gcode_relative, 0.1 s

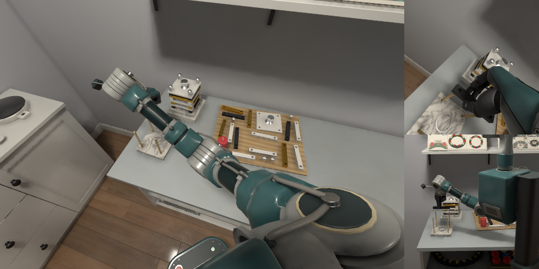R 650 -54 180, -2 2 -100, 77 -64 -2, 13, tips 16 32 126, 21 61 127, 4 59 126, -10 40 66, -21 39 60. Base. Head -26 54. Camera 120 -34 672, 53 -26 -81, -44 -90 0

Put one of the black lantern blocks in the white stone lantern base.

G91 G1 X-0.3 Y-1.5 Z-6.0 A0.1 B0.0 C0.4 S0.5
